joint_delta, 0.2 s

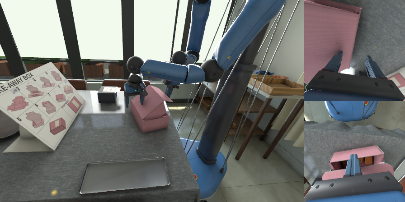R joints -46 -12 116 -7 -95 39, 314 -14 127, 18 2 -98, -10 99 0, 0. L joints -20 17 79 14 -93 -63, 508 6 118, -2 -25 -97, 99 10 -5, 70. Torso joints 759. Base. Camera 626 643 489, -28 -83 -48, -96 28 7

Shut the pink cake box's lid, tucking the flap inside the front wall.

R545547438545464462501 L499499499500502500501 B500500500
